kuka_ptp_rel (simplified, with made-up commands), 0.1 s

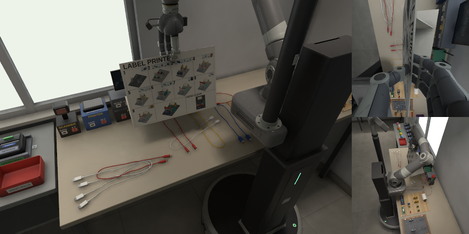R joints 15 47 105 103 -81 111 63, 333 363 415, 0 1 -100, 100 -7 0, 0, tips 0 -12 175, 30 9 177, 0 8 177, -30 8 178. Torso joints 797. Base. Camera -501 703 816, 72 -30 -63, -40 -91 -2

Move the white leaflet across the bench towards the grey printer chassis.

PTP_REL {A1 4.47, A2 0.55, A3 2.17, A4 2.06, A5 0.02, A6 0.35, A7 -1.73}
